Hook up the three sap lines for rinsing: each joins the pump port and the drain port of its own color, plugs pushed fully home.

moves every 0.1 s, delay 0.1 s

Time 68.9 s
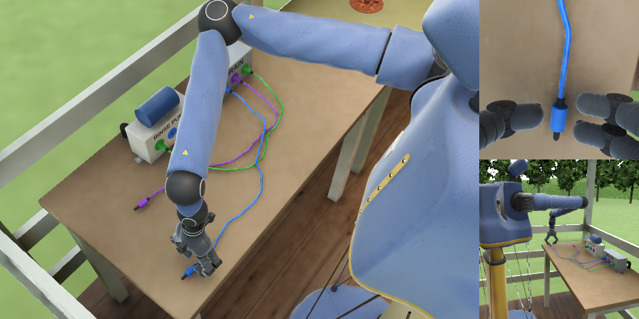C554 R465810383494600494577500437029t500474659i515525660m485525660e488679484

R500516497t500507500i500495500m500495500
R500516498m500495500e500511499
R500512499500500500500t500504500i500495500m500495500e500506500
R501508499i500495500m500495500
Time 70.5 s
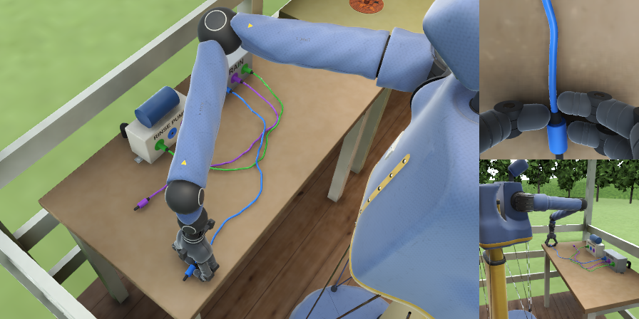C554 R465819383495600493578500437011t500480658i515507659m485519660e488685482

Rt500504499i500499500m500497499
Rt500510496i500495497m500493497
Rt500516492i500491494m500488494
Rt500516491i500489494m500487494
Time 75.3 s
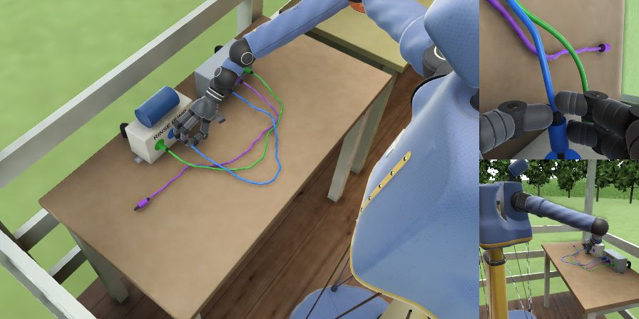C554 R451805489446563444449422462005t500483659i515505660m485517660e593706570

R496498502
R496498503
R496498503
hold
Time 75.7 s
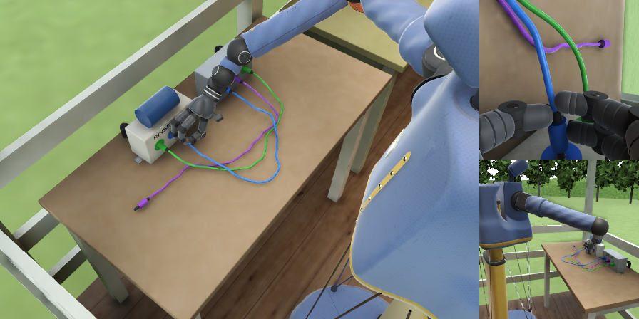C554 R449805490446563444449422462005t500483659i515504660m485517661e591707569

Rt500510495i500493496m500491496
Rt500512493i500491495m500490495
Rt500513492i500490494m500489494
Rt500515491i500489493m500487494
R498498501t500517490i500488492m500486493e496497500
R496499503
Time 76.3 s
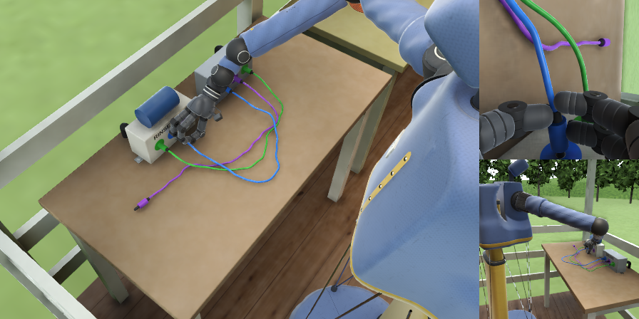C554 R449805490446563444449422462005t500483659i515504660m485517660e591707569

R495498504
R496499503
R496498502
R496498503
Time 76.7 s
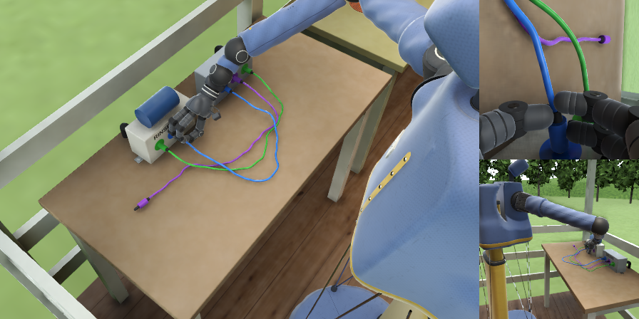C554 R447805491446563444449422462004t500484659i515504660m485517660e590706569

R495498504
R493498505
hold
Rt500516490i500488493
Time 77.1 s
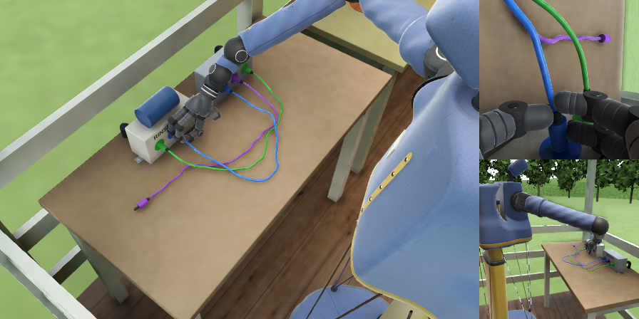C554 R447805492446563444449422462004t500484659i515504660m485517660e589706569

R500498500t500510493i500495495m500491495
R502498498t500499497i500509499m500500498
R502498498t500491501i500515500m500507500
Rt500490502i500519501m500507500
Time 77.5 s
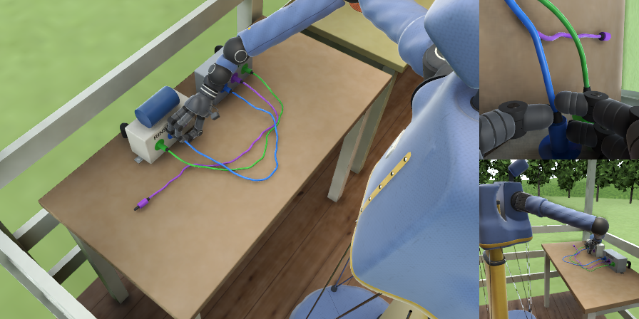C554 R446805492446563444449422462006t500483658i515506659m485517660e589706569

Rt500490502i500515501m500507500
Rt500496499i500508500m500503500
Rt500500499
hold
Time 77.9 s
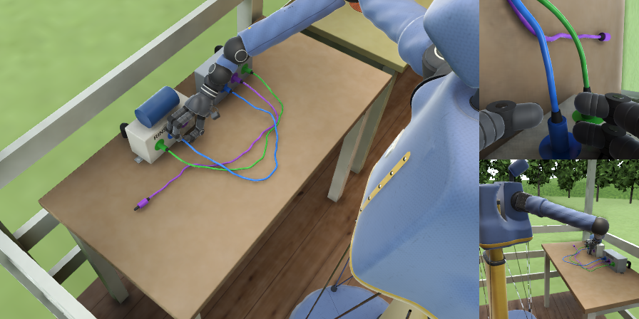C554 R447805492446563444449422462029t500473659i515524660m485525660e590706569

R503496500t500501500
R508492503
R515485505501499500500
R521478504502497500500
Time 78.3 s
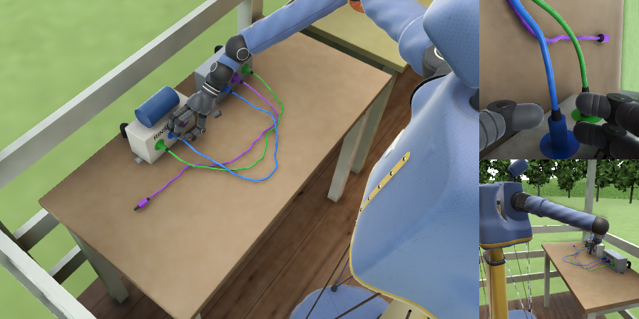C554 R449803493446563444449423462028t500474659i515525660m485525660e591705570

R519476498504493501500
R511479489507488501500
R503485482510485501500e480483499
R495489479510484502500
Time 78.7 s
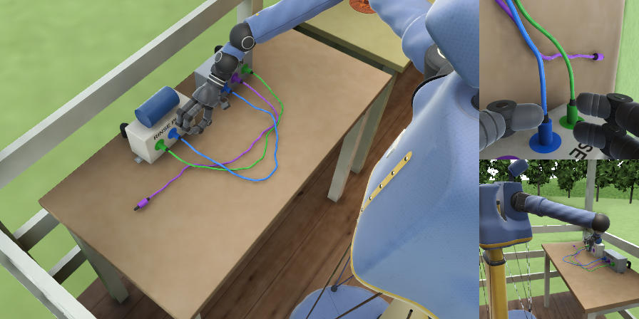C554 R456794491452566443456425450028t500474659i515525660m485525660e596699572

R492491478510483502500
R491492479510484501500
R491493479510485501500
R491494478511484501500
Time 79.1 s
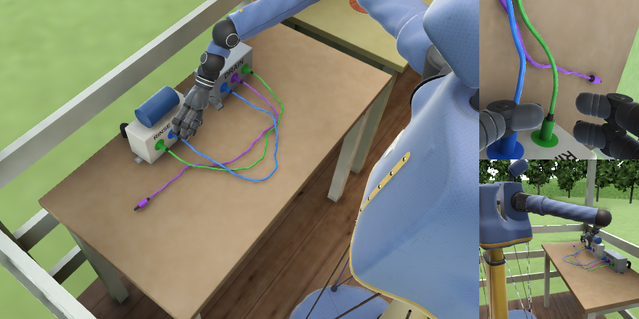C554 R452791483464574443473433431028t500474659i515525660m485525660e582693569

R490495478511484502500
R488497479510485502500e459485486
R488500479510485501500
R488500479511485501500
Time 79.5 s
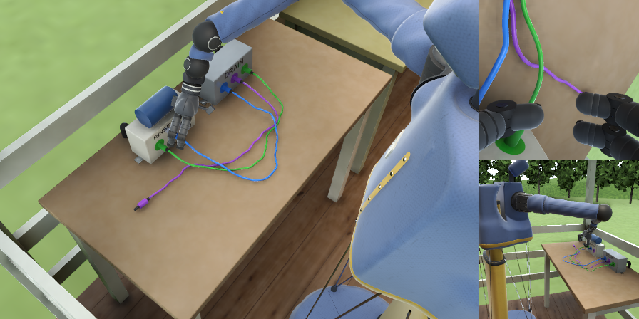C554 R447790474475581448493444417028t500474659i515525660m485525660e566687564

R488502479511484502500
R488503480510484502500
R489504480510485502500
R488505481511485502500
